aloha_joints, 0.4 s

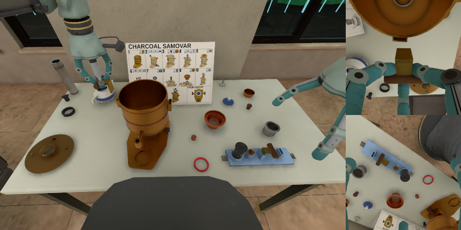R joints 127 67 -93 129 -107 132 103, 312 -312 312, 0 0 -100, -7 100 0, 142, tips 0 -82 147, 71 41 147, -71 41 147. L joints 117 36 -105 88 -108 114 -141, 528 225 276, 0 3 -100, -89 -46 -2, 23, tips 0 20 146, 18 -9 146, -17 -9 146. Torso joints 256. Base. Camera 104 -2 571, 67 -1 -74, -2 -100 0
[2.036, 0.634, -1.835, 1.540, -1.885, 1.993, -2.465, 0.17, 0.000, 0.020, 0.146, 0.018, -0.009, 0.146, -0.017, -0.009, 0.146, 2.224, 1.172, -1.616, 2.253, -1.867, 2.312, 1.797, 1.00, 0.000, -0.082, 0.147, 0.071, 0.041, 0.147, -0.071, 0.041, 0.147, 0.256, 0.000, 0.000, 0.000]

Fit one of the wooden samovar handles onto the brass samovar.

[2.003, 0.624, -1.843, 1.520, -1.889, 1.953, -2.532, 0.06, 0.001, 0.004, 0.138, 0.002, 0.003, 0.136, -0.004, 0.002, 0.138, 2.224, 1.173, -1.616, 2.253, -1.866, 2.312, 1.797, 1.00, 0.000, -0.082, 0.147, 0.071, 0.041, 0.147, -0.071, 0.041, 0.147, 0.256, 0.000, 0.000, 0.000]
